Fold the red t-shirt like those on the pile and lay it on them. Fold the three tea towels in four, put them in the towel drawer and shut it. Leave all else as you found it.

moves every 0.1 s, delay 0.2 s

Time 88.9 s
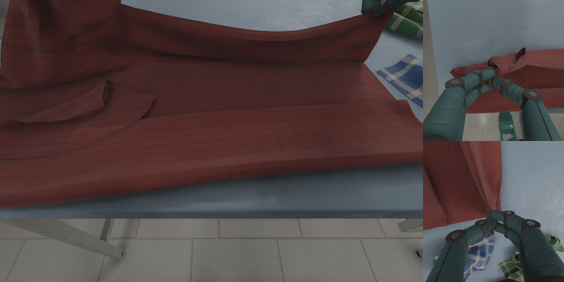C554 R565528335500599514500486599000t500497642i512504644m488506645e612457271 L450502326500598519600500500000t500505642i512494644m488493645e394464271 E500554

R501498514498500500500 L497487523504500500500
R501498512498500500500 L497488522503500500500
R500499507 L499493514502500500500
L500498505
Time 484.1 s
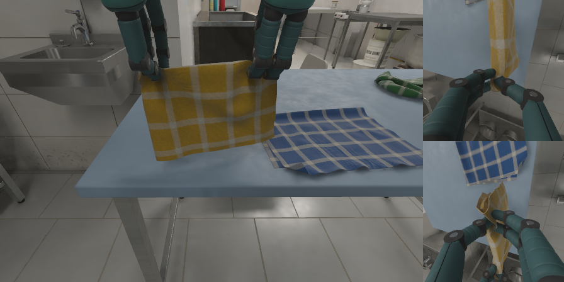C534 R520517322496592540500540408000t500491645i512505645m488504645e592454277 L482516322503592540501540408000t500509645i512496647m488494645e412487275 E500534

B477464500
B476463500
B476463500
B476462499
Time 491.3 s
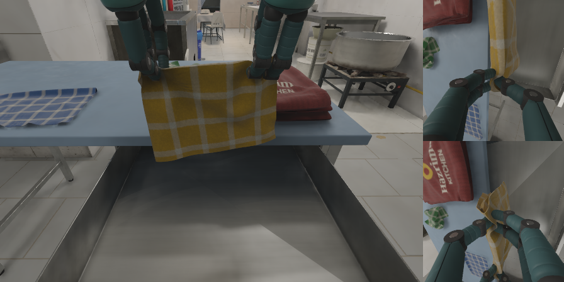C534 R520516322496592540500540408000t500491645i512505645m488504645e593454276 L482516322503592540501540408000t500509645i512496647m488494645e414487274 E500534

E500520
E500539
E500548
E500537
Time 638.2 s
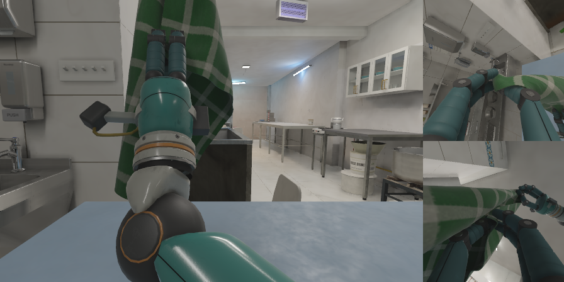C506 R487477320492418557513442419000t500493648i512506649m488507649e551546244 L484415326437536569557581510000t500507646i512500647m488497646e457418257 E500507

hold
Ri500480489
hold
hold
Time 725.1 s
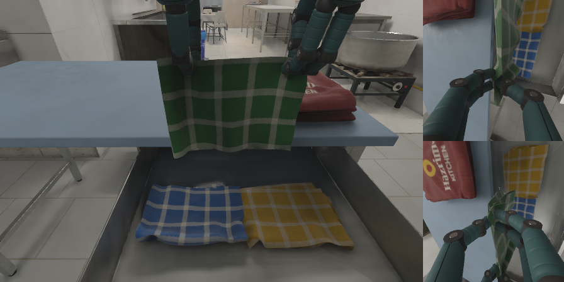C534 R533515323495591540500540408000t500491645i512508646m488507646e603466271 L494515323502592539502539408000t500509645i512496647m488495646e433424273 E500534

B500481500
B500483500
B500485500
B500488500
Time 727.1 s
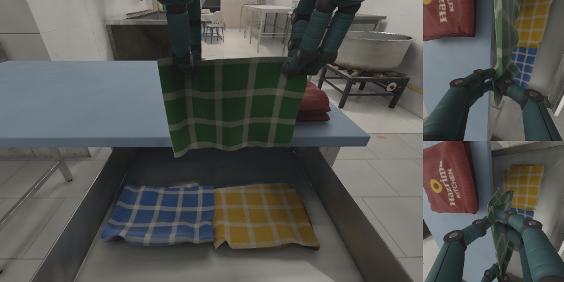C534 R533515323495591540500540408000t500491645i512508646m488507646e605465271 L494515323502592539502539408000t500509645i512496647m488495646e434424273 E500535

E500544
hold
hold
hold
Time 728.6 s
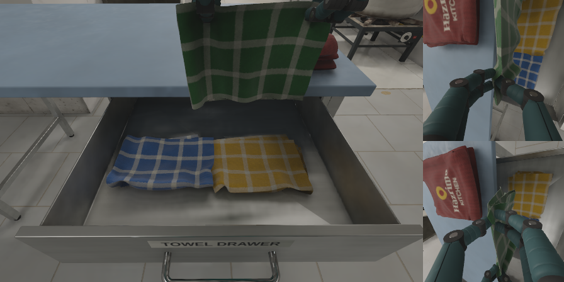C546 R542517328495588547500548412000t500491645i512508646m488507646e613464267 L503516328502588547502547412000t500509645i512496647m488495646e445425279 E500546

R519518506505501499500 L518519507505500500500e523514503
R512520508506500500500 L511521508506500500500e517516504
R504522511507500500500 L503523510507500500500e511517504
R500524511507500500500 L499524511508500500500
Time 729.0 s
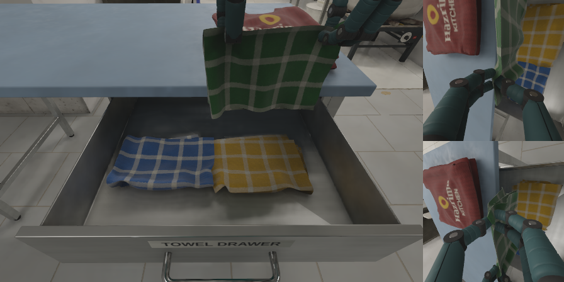C546 R549524331496585553500553415000t500491645i512508646m488507646e616467264 L511523331503585552502552415000t500509645i512496647m488495646e453430280 E500546

R499523511508500501500 L498523511508500500500
R500524511508501501500 L499524510508500500500
R500523510507501500500 L499524510508500500500
R500521508505500500500 L499522508505500500500
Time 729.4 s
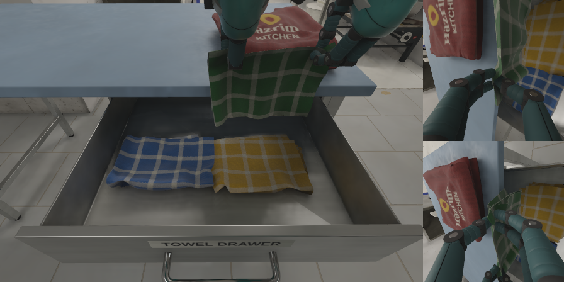C546 R551535337496578562500562422000t500491645i512508646m488507646e616477263 L511535336503578562502562422000t500509644i512496647m488495646e458441283 E500546

R500520505503500500500 L499520505503500500500e506517501
R500519503502501500500 L499519504e506515500
R500518503 L499519503501500500500e504517501
R500519502501500500500 L499520502501500500500e503518501
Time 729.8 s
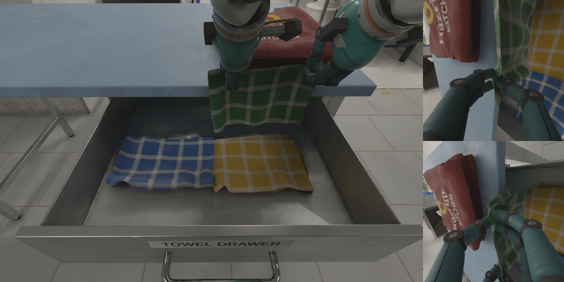C546 R551543340496574567500567426000t500491645i512508646m488507646e615482262 L511543339502574567502567426000t500509644i512496647m488495646e460447283 E500546

R500518502502500501500 L499519502502500500500e503517500
R500510502 L500511502
hold
R500500500
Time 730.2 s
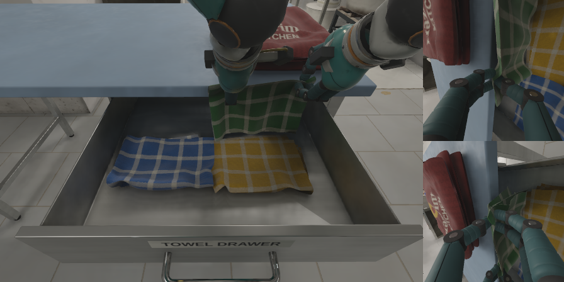C546 R551551341496573569499569427000t500491645i512508646m488507646e613487261 L511551340503573569502569427000t500509644i512496647m488495646e461455283 E500546

hold
hold
hold
hold
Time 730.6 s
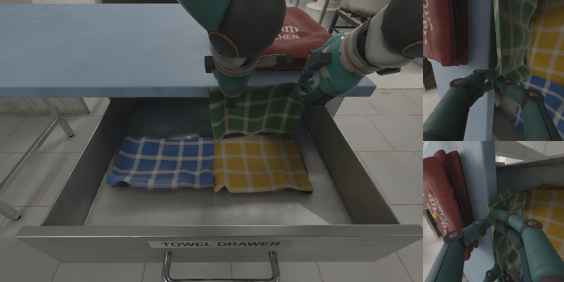C546 R551552341496572569499569428000t500491645i512508646m488507646e613488261 L511552341503572569502569428000t500509644i512496647m488495646e462456283 E500546

hold
hold
hold
hold
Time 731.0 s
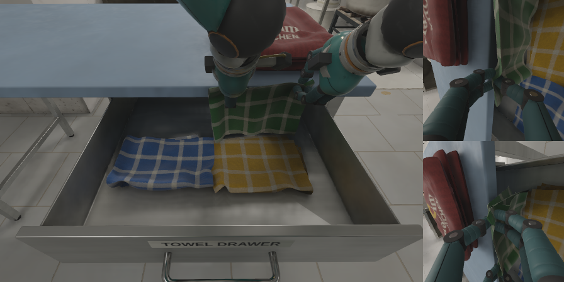C546 R550552341496572569499569428000t500491645i512508646m488507646e612488261 L511552341503572569502569428000t500509644i512496647m488495646e462456283 E500546

hold
hold
hold
hold
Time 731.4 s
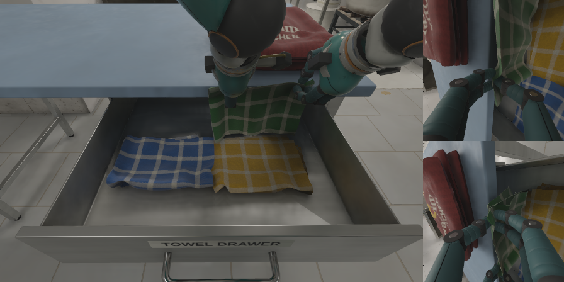C546 R550552341496572569499569428000t500491645i512508646m488507646e612488261 L511552341503572569502569428000t500509644i512496647m488495646e462456283 E500546

hold
hold
R500502495 L500502494
R500504489 L500504488
R501505486 L500505486
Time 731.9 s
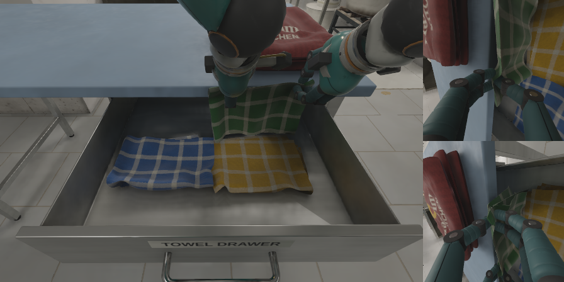C546 R550552341496572569499569428000t500491645i512508646m488507646e613488261 L511552340502572569502569428000t500509644i512496647m488495646e461456283 E500546

R501505486 L500505487
R500506488 L499507487
R500507489 L500508488
R501508489 L500508489e503503500
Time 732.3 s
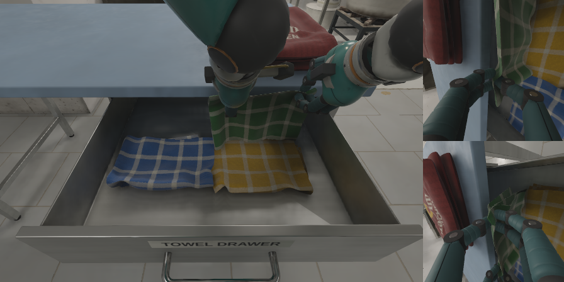C546 R551554336496572569499569428000t500491645i512508646m488507646e614489259 L511554335503572569502569428000t500509644i512496647m488495646e461457284 E500546

R501507490 L500507490e504502499
R500507490 L500507490
R500507490 L500507490
R500509489 L499509489499500500500
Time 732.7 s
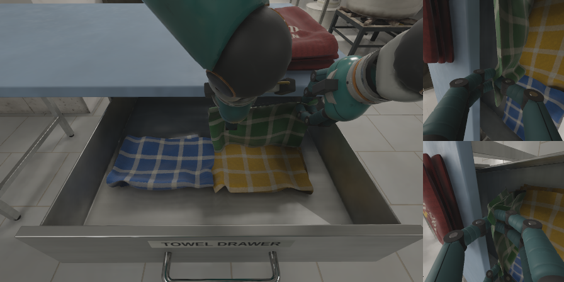C546 R551557331496572569499569427000t500491645i512508646m488507646e615491257 L511557330503572569502569428000t500509644i512496647m488495646e462459283 E500546

R500509489499500500500 L499508489
R501509489 L500508489499500500500
R501508490499500500500 L500509489
R501508490 L500509490499500500500
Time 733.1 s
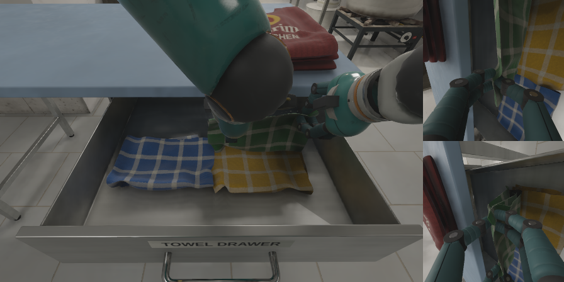C546 R551561326496573568499568427000t500491645i512508646m488507646e616494255 L511561326503573569502569427000t500509644i512496647m488495646e463461283 E500546

R500508490499500500500 L500509490e504504499
R500508490499500500500 L500508489499500500500
R500508489499500500500 L500508490
R500509491499500500500 L500509491499500500500
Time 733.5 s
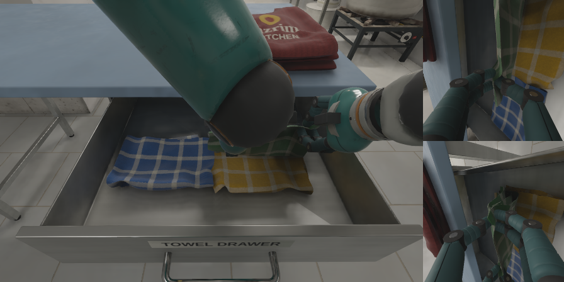C546 R551565321496574567500567426000t500491645i512508646m488507646e617496253 L512565321503574568502568426000t500509644i512496647m488495646e464464283 E500546

R500510493499500500500 L499510492498500500500
R501510494499500500500 L500510493
R501510493498500500500 L500510493499500500500
R500511493 L500510494499500500500
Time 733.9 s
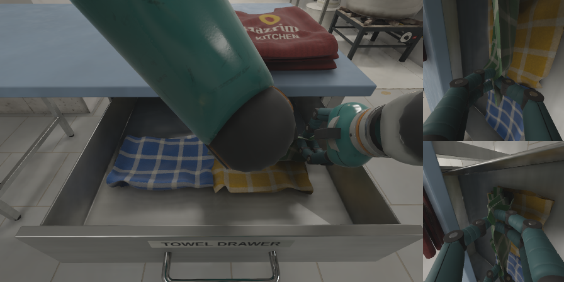C546 R551569318496575566500566425000t500491645i512508646m488507646e617498251 L511569317503575566502566425000t500509644i512496647m488495646e464467283 E500546

R500510494499500500500 L500510494499500500500
R500510494499500500500 L500511493498500500500e495513499
R500510494499500500500 L500510494e492514499
R500511495498500500500 L499510496499500500500
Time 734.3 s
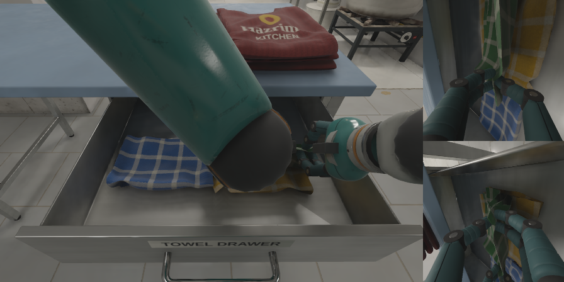C546 R551573314496576565500565424000t500491645i512508646m488507646e617500250 L512573314503576565502565424000t500509644i512496647m488495646e464471282 E500546

R501511496 L500510496
R501511497499500500500 L500511497499500500500
R500511497499500500500 L500512497498500500500
R500511497499500500500 L500511497
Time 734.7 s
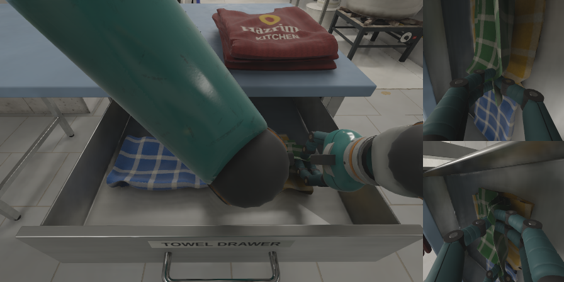C546 R551579312496578563500563422000t500491645i512508646m488507646e616503248 L512579312503577563502563423000t500509644i512496647m488495646e462477281 E500546

R500510497498500500500 L500510497499500500500
R500506498 L500507498
R500502500
hold
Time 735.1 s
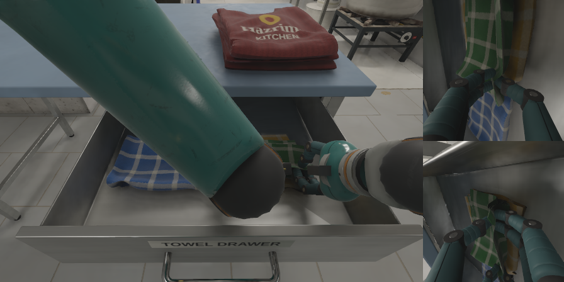C546 R551583311496579561500561421000t500491645i512508646m488507646e615504248 L512583311503579562503562421000t500509644i512496647m488495646e463480280 E500546

hold
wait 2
L499499500
R501500499 L499499499
L500499499
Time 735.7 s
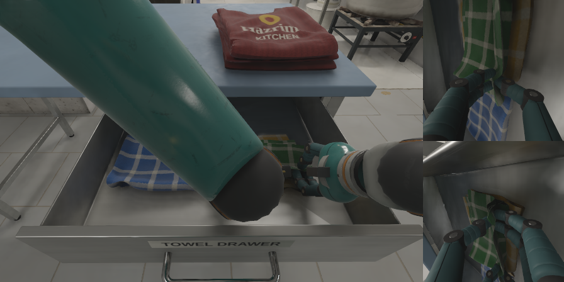C546 R551584311496579561500561421000t500491645i512508646m488507646e615504248 L512583310503579562502562421000t500509644i512496647m488495646e462481280 E500546

hold
hold
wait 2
R500500500499500500500t500521488i500485493m500483492 L500500500498500500500t500479489i500519490m500517492
R500499499498500500500t500511494i500493497m500492496 L500500499497500500500t500488495i500509495m500508496
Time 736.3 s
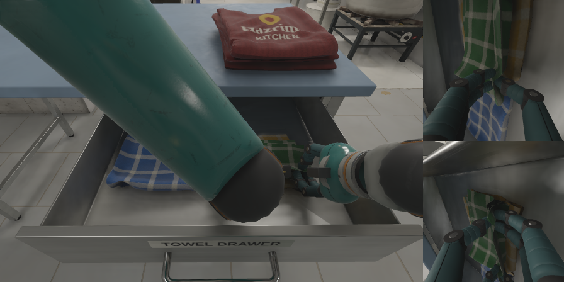C546 R551584310496579561500561421000t500491645i512508646m488507646e615504248 L512583310503579562503562421000t500509644i512496647m488495646e462480280 E500546

R500499499497500500500t500499499i500502500m500503499 L500499499497500500500t500501499i500496498m500496499
R500500499496500499500t500495501i500505501m500506501 L500499499497501500500t500503501i500493499m500494500
R500500499496500499500t500491501i500509501m500510501 L499499499497500500500t500510501i500488499m500489500
R500499499497500500500t500492501i500507501 L500500499496500500500t500507502i500492501m500493501
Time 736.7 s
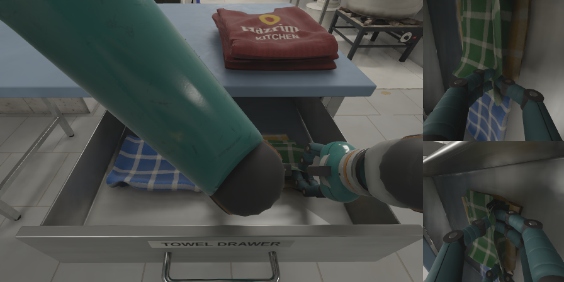C546 R551583310496581559500559419001t500490645i512509646m488507646e615503249 L512583310503581559503559419000t500509644i512494647m488493646e462480280 E500546

R500500499497500500500t500493500i500507500m500507500 L500500499496500500500t500508500i500491500m500492500e502495501
R500500499497500500500t500497500i500503500m500503500 L500499499497500500500t500504500i500496500m500496500
R500499498496500500500t500496500i500504500m500505500 L500499498496500500500t500505500i500495500m500494500
R500498497495500500500i500504500 L500499498495500500500t500504500i500496500
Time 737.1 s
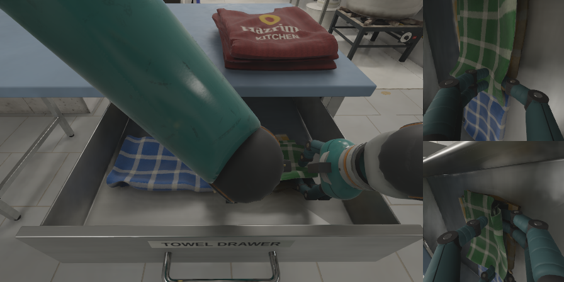C546 R551583310496584555500555416019t500481646i512517647m488517647e615502250 L511583309503584555502555416016t500517646i512484646m488484647e461478281 E500546

R500498497494500500500t500495500i500505500m500505500 L500499497494500500500t500505500i500495500m500495500
R500499497494500500500t500497500 L500499497494500500500
R500499497495500500500t500495500i500505500m500505500 L500499497495500500500t500505500i500495500m500495500
R500499497495499500500t500497500i500503500 L500499497495500500500
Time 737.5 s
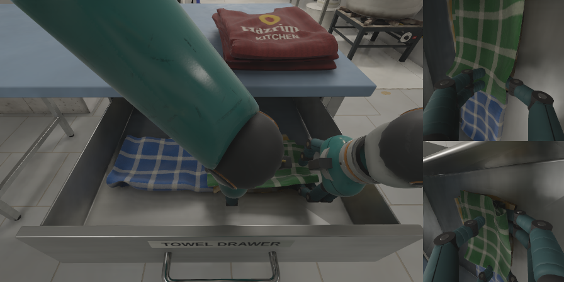C546 R551583308496587548500548412028t500477646i512522647m488522647e615500252 L512583308503587548502548412027t500523646i512478646m488478647e461476282 E500546

R500499497494499500500t500495500i500505500m500505500 L500498497494500500500t500505500i500495500m500495500
R500499498494500500500 L500498498494500500500i500496500m500496500
R500499498494500500500t500495500i500505500m500505500 L500499498495501500500t500505500i500495500m500495500
R500499497495500500500t500497500m500503500 L500499497495501500500
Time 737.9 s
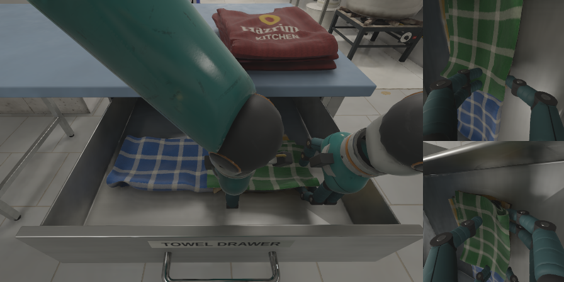C546 R551582307496591541501541409037t500472646i512526647m488527647e614497254 L512582306503591541502541409038t500528646i512473646m488473647e459474282 E500546

R500499497495500500500t500495500i500505500m500505500 L500499497495500500500t500505500i500495500m500495500
R500497497494500500500 L500497497495500500500t500503500
R500491496495500499500 L500491496495500500500e499489502
R500485496496500499500 L500485496495500500500m500499500e498484503
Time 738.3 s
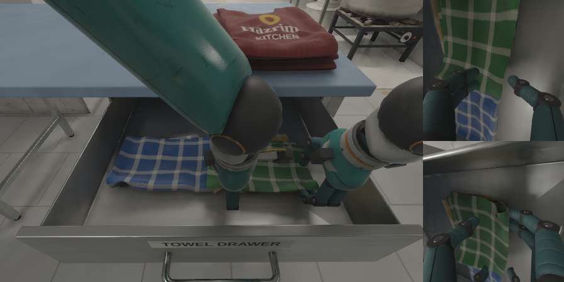C546 R551582305496594533500533406047t500467646i512531647m488531647e614495256 L512582305503594534502534406048t500533646i512468646m488468647e458473283 E500546

R500482495496500500500 L500482495495500500500
R501482495495500500500 L500482495495500500500
R500481495495500500500 L499481495496500501500
R500483496496500500500 L500483495496500500500
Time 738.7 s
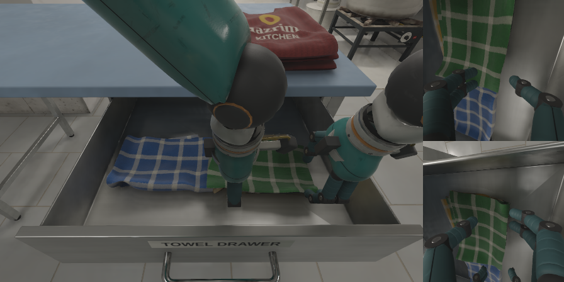C546 R551576303496596527500527404052t500465646i512534647m488534647e615491258 L512576303504596526502526404051t500535646i512466646m488466647e457467284 E500546

R500490497 L500490497
R500497499499500500500 L500497499499500500500
hold
hold
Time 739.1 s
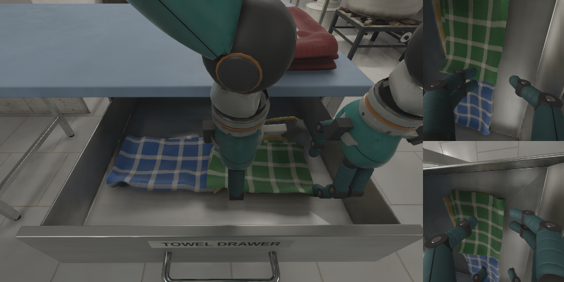C546 R551569301496598522500522402052t500465646i512534647m488534647e616486259 L512569301504598521501521402051t500535646i512466646m488466647e455462285 E500546

hold
hold
R502487500 L496487499502500501500t500499500i500501500m500501500
R503474499t500501500i500499500m500499500 L492474497504500502500i500500501e496474501
R503468499 L491468497504500502500t500495499i500503500m500503499e495469500
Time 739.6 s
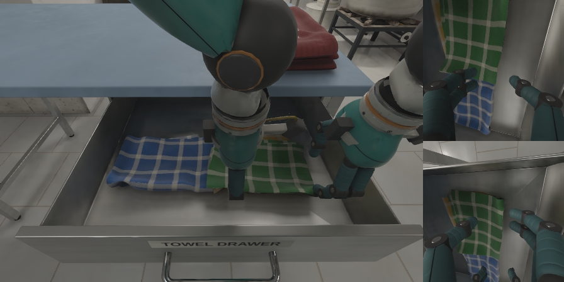C546 R551569301496598521500521402052t500465646i512534647m488534647e616486259 L512569301504598521501521402051t500535646i512466646m488466647e455462285 E500546

R504470498 L491470496504499501500t500497500i500503500m500503500e494472499
R504469499 L491469497504499501500t500494499i500505499m500505499
R505471498 L489471496504500502500t500499500i500502500m500502500
R511477498 L481479494505500501500t500501500
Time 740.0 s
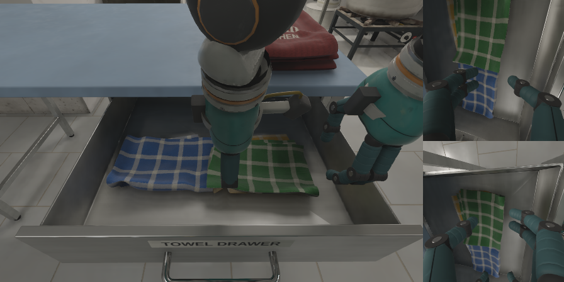C546 R552557301496598521500521402051t500466646i512533647m488533647e620479258 L508556299501596527501527404046t500531645i512468647m488468646e452450285 E500546

R519484497 L473486492506500499500t500501500
R522487496 L469490491506500499500e476487498
R522487495 L468490491506500499500e477488497
R523487496 L468491491506500499500t500497500i500503500m500502500
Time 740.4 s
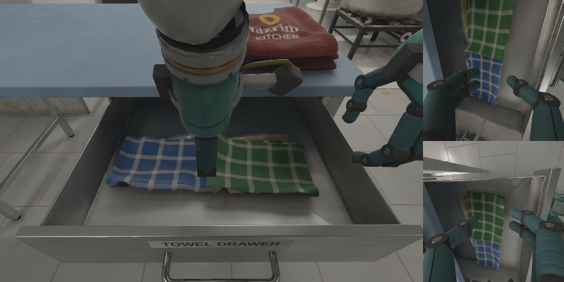C546 R559546299496598521500521402050t500466646i512533647m488533647e626469253 L498546296501593536502536407043t500530645i512470646m488470646e443440284 E500546

R523487496 L469491491506500499500t500499500i500502500m500501500
R522486496500499499500 L468490491507500499500t500497500i500503500m500502500
R523487496 L468491491507500499500t500500501i500501500e473496494
R523487495 L469491491506500499500
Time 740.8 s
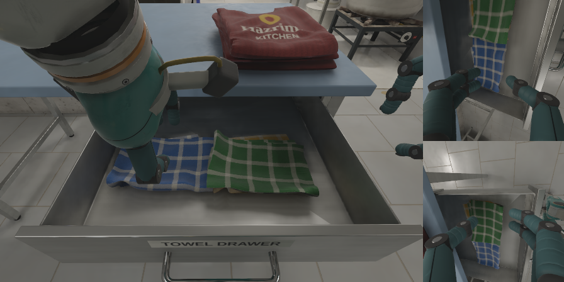C546 R567540298496598521500521402050t500466646i512533647m488533647e631464247 L486542293503590544502543410040t500529645i512472646m488471646e433437282 E500546

R521488495 L472491492506500500500i500499500
R513492498 L482495495504500500500
hold
L500500501
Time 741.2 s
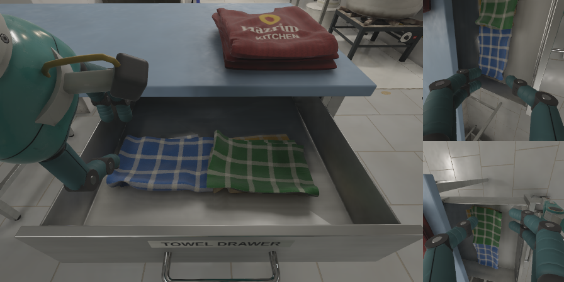C546 R577535296496598521501521402050t500466646i512533647m488533647e635457239 L472538290504585552503552415039t500529646i512473646m488472646e421436279 E500546

hold
hold
hold
L500499501
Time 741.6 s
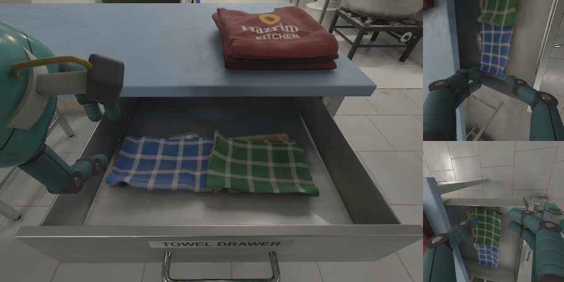C546 R578534296496598521501521402050t500466646i512533647m488533647e636456238 L471537289504584553503553415040t500529646i512472646m488472646e419436279 E500546

R500500501 L500499502
hold
R500500501
hold
hold
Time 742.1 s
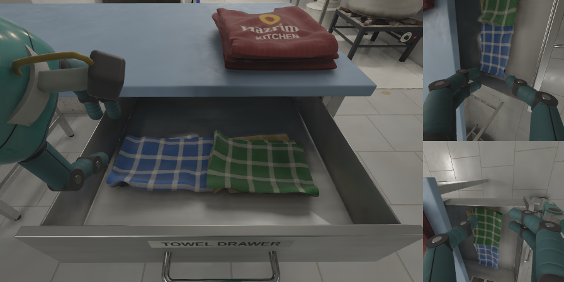C546 R578534296496598521501521402050t500466646i512533647m488533647e636456238 L471537290504584553503553415040t500529646i512472646m488472646e419436279 E500546

L510507509498500500500t500497499i500501500
L521514518496500501500t500491498i500506499m500505500e522504507
L525516521495500501500t500495500i500505500m500504501e527505508
L526515521495500501500t500496500i500504500m500504500e526506507
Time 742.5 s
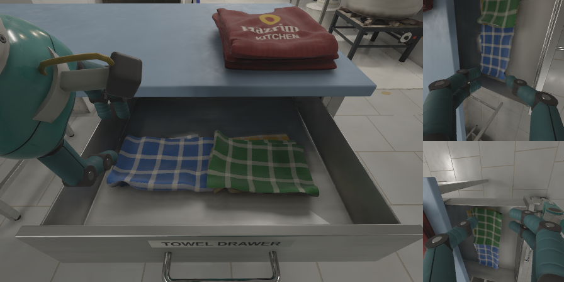C546 R578534296496598521501521402050t500466646i512533647m488533647e636456238 L474539292504586552503552414038t500527645i512472646m488473646e421436279 E500546

L525516521495500501500t500498501i500504501m500504501e525509507
L524515521496500501500t500496500i500504500m500505500e524509505
L524516520496500500500t500496500i500505500m500505500e524511505
L525515520495500500500t500495500i500505500m500506500
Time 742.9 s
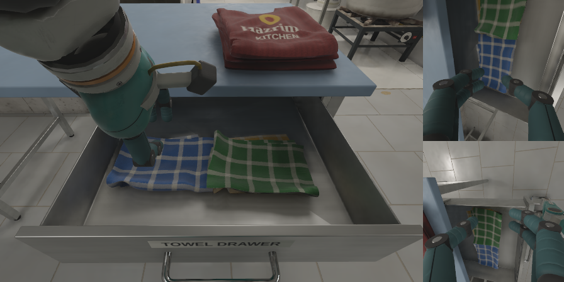C546 R578534296496598521501521402050t500466646i512533647m488533647e636456238 L485546302502589545502545411027t500522645i512478647m488478647e432439283 E500546

L525516520495500501500t500496500i500505500m500505500
L525515521496500501500t500496500i500505500m500505500
L525516521496500501500t500495500i500505500m500506500
L524516521496500501500i500505500m500505500
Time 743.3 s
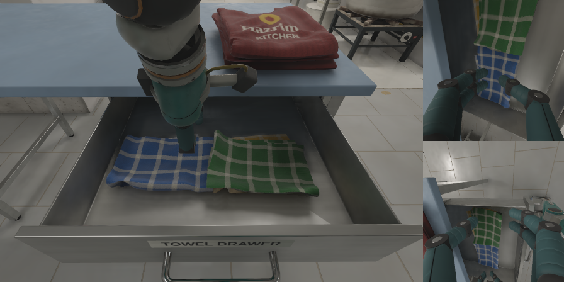C546 R578534296496598521501521402050t500466646i512533647m488533647e636456238 L497554312501593538502538407014t500516645i512484647m488485647e446446285 E500546

L525515521495500500500t500495500i500505500m500506500
L524516520496500500500t500495500i500505500m500506500
L515517516498500500500t500495500i500505500m500506500e517522497
L507519513t500495500i500505500m500505500
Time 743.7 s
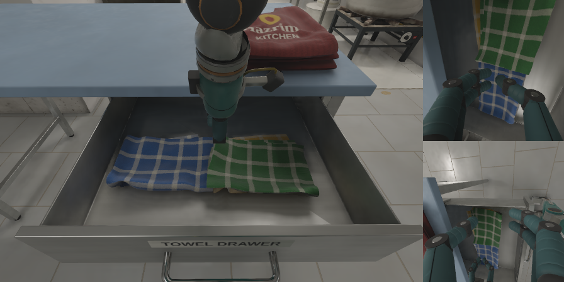C546 R578534296496598521501521402050t500466646i512533647m488533647e636456238 L507560320500595532502532405004t500511645i512489647m488490647e453454285 E500546

L502519512t500497499i500503499m500503499
L502520510t500490495i500509496m500509496
L503519510t500482490i500515493m500516492
L503519510t500481489i500515493m500516492
